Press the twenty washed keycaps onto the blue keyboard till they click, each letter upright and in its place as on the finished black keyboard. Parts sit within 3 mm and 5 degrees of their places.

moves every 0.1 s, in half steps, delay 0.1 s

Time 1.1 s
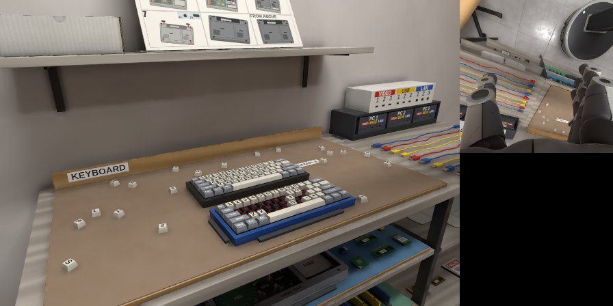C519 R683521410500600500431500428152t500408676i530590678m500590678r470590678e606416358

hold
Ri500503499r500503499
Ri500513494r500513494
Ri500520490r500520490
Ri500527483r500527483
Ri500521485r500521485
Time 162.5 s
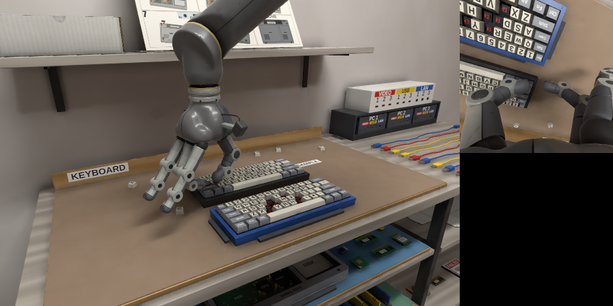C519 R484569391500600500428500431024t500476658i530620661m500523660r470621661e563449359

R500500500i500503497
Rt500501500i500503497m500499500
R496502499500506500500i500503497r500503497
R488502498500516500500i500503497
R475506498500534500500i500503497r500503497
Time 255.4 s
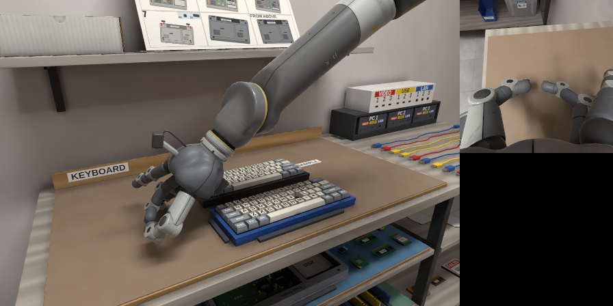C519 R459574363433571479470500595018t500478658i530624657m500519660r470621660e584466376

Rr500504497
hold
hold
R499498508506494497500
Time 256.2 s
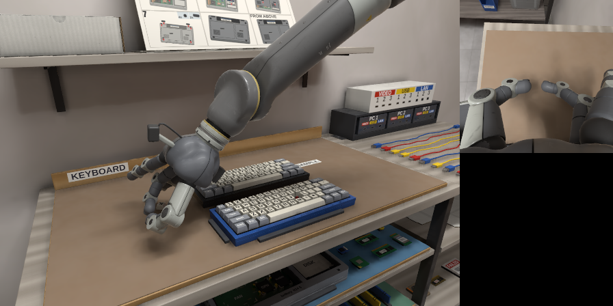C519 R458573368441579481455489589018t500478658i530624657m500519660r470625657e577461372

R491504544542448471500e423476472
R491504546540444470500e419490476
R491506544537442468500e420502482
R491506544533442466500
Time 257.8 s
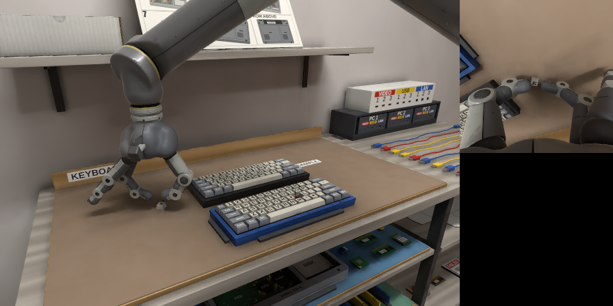C519 R455577391500600501400500507018t500478658i530624657m500519660r470625657e541466365

R502502514506522499500
R502504514504518499500
R501504508502510500500
hold
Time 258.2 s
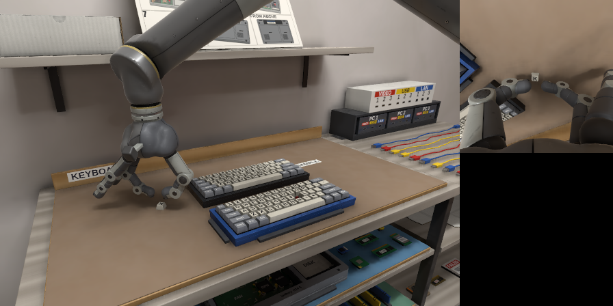C519 R456577394501600504402500521018t500478658i530624657m500519660r470625657e540465364

R500502500
hold
hold
R502508500
R502518500
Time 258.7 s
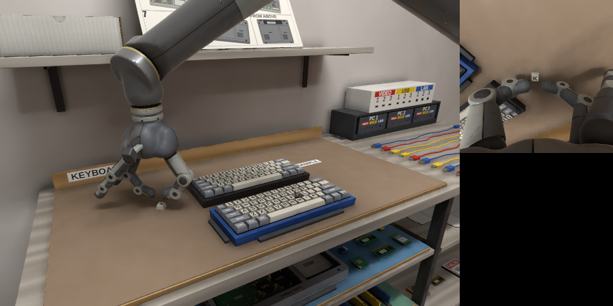C519 R456578394501600504402500521018t500478658i530624657m500519660r470625657e540466364

R500520500
R498518500t500504500m500496500
R500512500t500505500m500495500
Rt500505500m500495500
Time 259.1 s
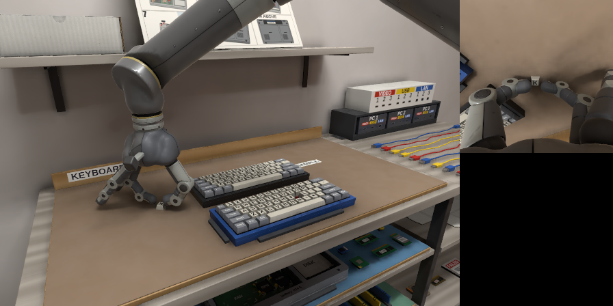C519 R456582394501600504402500521014t500480658i530624657m500517660r470625657e539467365

Rt500504500m500495500
R500500500t500504500m500495500
Rt500500499i500499501m500498498r500499501
R500500500i500494505m500497497r500496503
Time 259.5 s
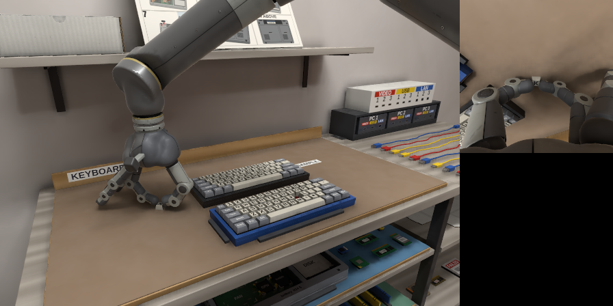C519 R456582394501600504402500521008t500483659i530624657m500514661r470625657e539467365

R506490499i500493506r500495505
R518474499500506500500t500503499i500493506m500496499r500494505e522480497
R542464499500528502500i500493505r500492506e537464492
R565466500500552502500e548452484
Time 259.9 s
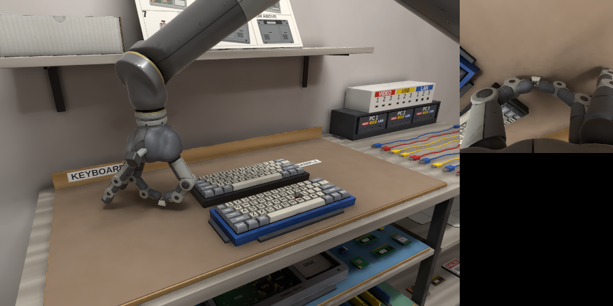C519 R461578394501600504405500530008t500483659i530616664m500514661r470617663e543463364

R573472499498564500500
R575480498498570500500t500502498i500497502m500496498r500496503
R575486498498572500500
R573488499498572500500
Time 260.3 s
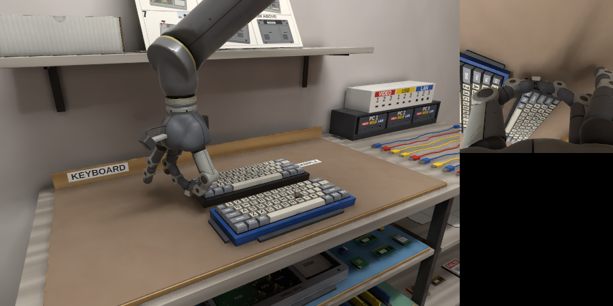C519 R477573394502600503433499574008t500483658i530611667m500514661r470612667e554452358

R571492499498572500500
R569494499500572500500e531468477
R571494499500572498500
R571494499498572498500
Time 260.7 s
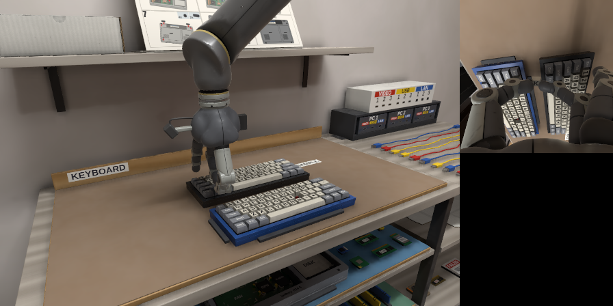C519 R491571394502600502477499597008t500483658i530611668m500514661r470611668e559446354

R571498499500572498500
R571498499500572498500
R571498499500572498500
R571500499500572498500
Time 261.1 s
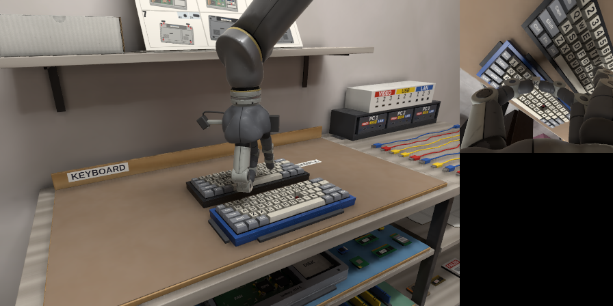C519 R507571394503600500533499594008t500483658i530611668m500514661r470611668e564440347

R573504499500570498500e523484478
R573504499500568498500e521486480
R569506499502560498500e515488481
R556508497501548496500
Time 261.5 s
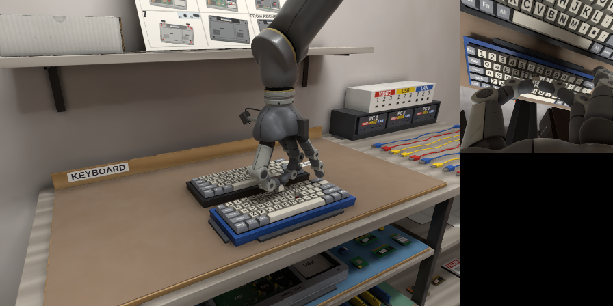C519 R525572394504600498580498560008t500483658i530611668m500514661r470611668e570435340

R542510499500530498500
R528512500500514498500
R512508500
R502502500500500500500
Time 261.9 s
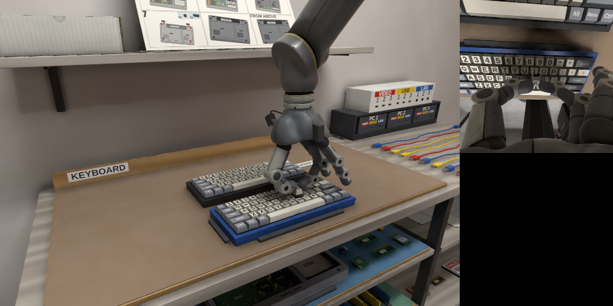C519 R532574393504600497588497547008t500483658i530611668m500514661r470611668e571434340

hold
hold
R500504500
R500510500
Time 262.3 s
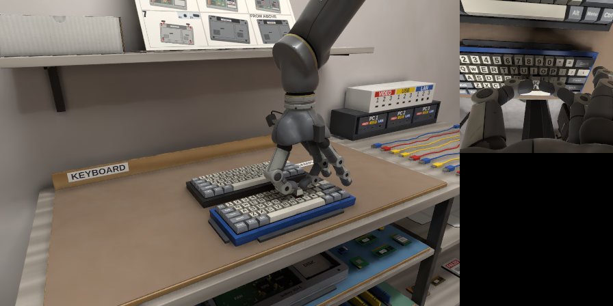C519 R532574394504600497588498547008t500483658i530611668m500514661r470611668e571434340

R500512500
R500508500
R500504500
R500504500t500501500
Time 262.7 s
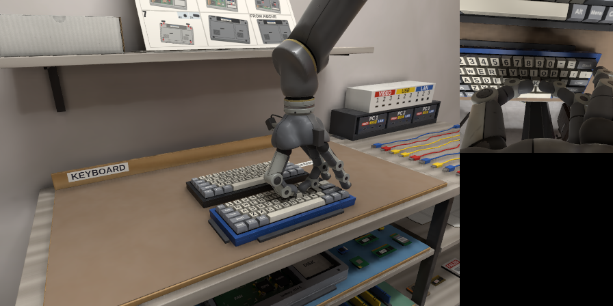C519 R532576394504600497588497547008t500483658i530611667m500514661r470611668e570435341

Rm500499499
Rt500499500m500501500
Rt500498499m500503500
Rt500497499m500503500
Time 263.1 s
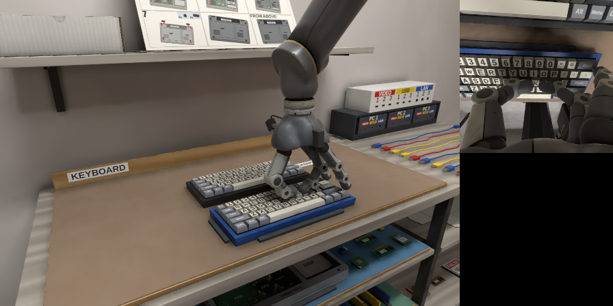C519 R532576394505600498588497547009t500482658i530612667m500514661r470611668e570435341

Rt500498500
R500500500t500497500m500504500
R500496500502498500500t500489500i500506496m500512500r500507495
R500492500504498501500t500486502i500509493m500515500r500510492
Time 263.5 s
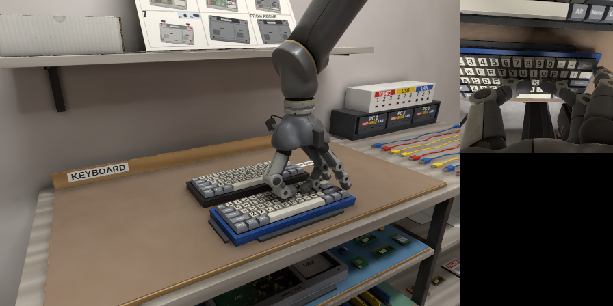C519 R532576394505600498588497547016t500479658i530612667m500519661r470611668e570435341

R502490500505500503500t500488502i500511492r500510492
R502492502504500501500t500493501m500505499r500507494
R500496502i500504496r500505496
Rt500499499i500502498
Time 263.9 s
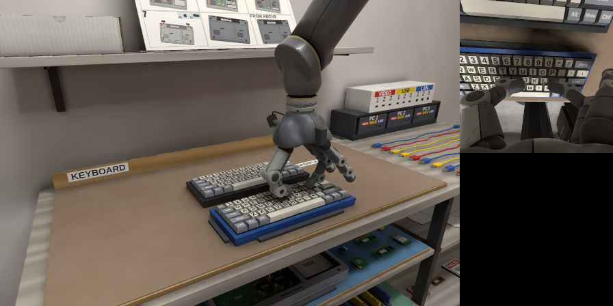C519 R532574394504600501588496548041t500467659i530623659m500531660r470622659e571434339

hold
hold
R513488508504502497500t500497500m500504500
R528478514505500493500t500494507m500512513
R535478517505500491500t500488516m500510515
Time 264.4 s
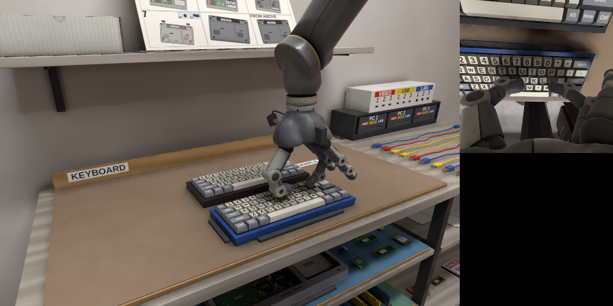C519 R533573395505600502588495547043t500466658i530624657m500532660r470625657e571433337

R537482518504500489500
R531486517505500491500m500504506
R520492511503500493500t500497504
R509498505t500498501
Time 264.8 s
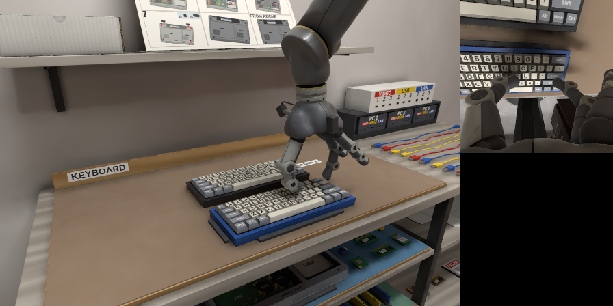C519 R541569399511599506587488547067t500453674i530624657m500543675r470625657e571432334

Rt500502498
R500506500t500501499
R500512500
R500522500
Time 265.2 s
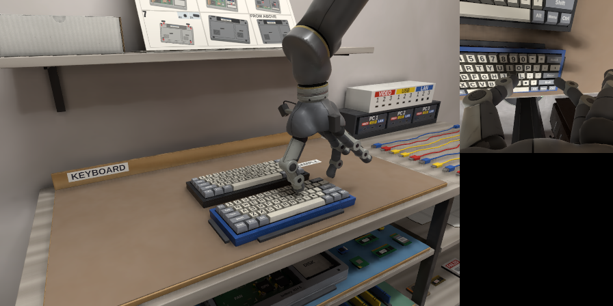C519 R542570399513599506587486547070t500453675i530624657m500546677r470625657e571432335

R500530500
R502538500
R504540501t500496502
R506538501t500494503
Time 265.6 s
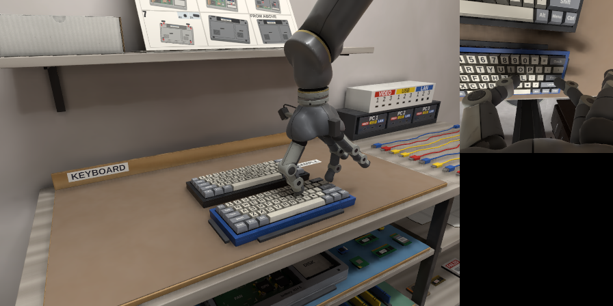C519 R542571399509599505587489548066t500457672i530624657m500546677r470625657e571433337

Rt500492504
R507536503t500491504
Rt500490504
R506530501t500489505
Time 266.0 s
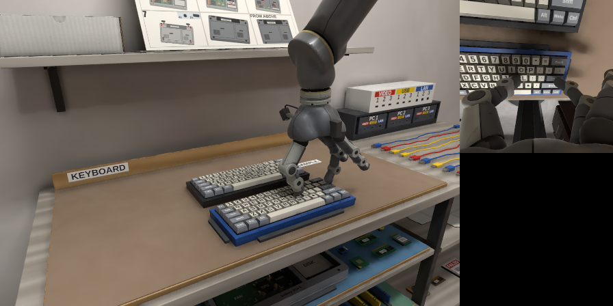C519 R542572399507600504587492548066t500457672i530624657m500546677r470625657e572433337

R506502501t500488505
R504472501t500488504
R500468498t500490502
R499478496t500501499
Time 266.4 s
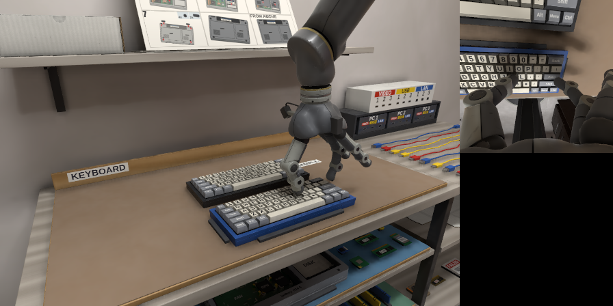C519 R543569399510599505587489547074t500448676i530624657m500546677r470625657e572432335

R500484488t500505498
R498478472t500506498
R495464442
R493452416500500500500
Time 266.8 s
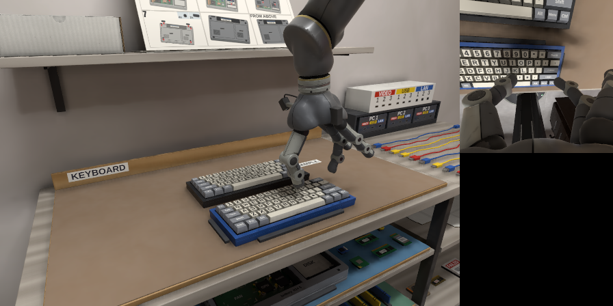C519 R542564396512599506587486547072t500450675i530624657m500546677r470625657e572429329

R492446398497500505500
R493446392493500509500
R495452402492500513500
R496462420490500514500
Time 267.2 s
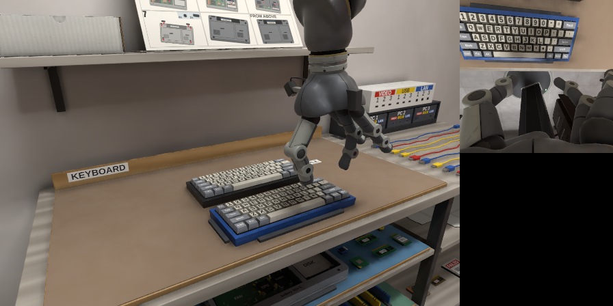C519 R540551372508600505588491547071t500452675i530624657m500546677r470625657e577423298

R497476444492500511500
R497488468493500507500
R498496486
hold
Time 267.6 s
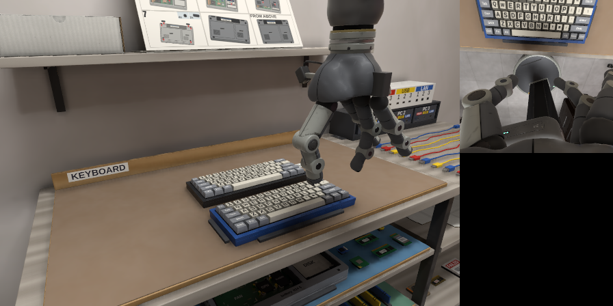C519 R540547361501600501588499548071t500452675i530624657m500546677r470625657e580423289

R500500500
hold
hold
hold
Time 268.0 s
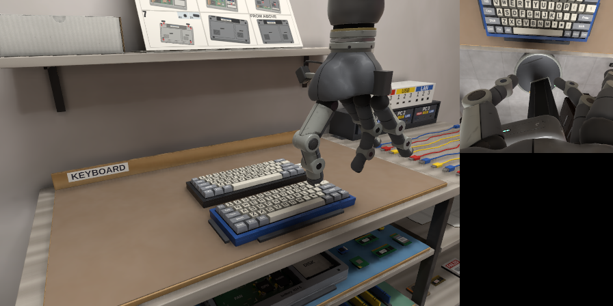C519 R540547361501600500588500547071t500452675i530624657m500546677r470625657e580423289

hold
hold
hold
hold
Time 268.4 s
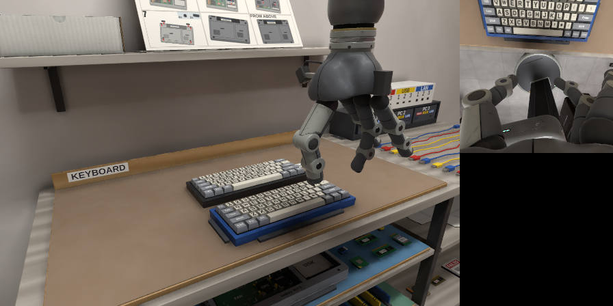C519 R540547361501600500588500547071t500452675i530624657m500546677r470625657e580423289

hold
hold
hold
hold
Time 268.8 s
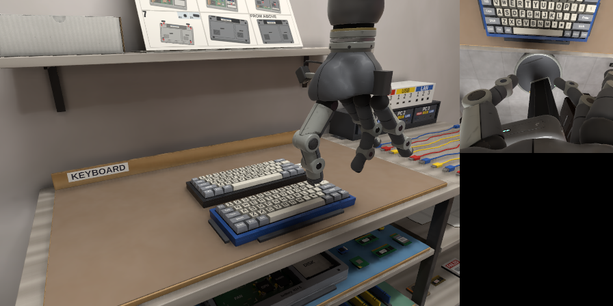C519 R540547361501600500588500547071t500452675i530624657m500546677r470625657e580423289

done
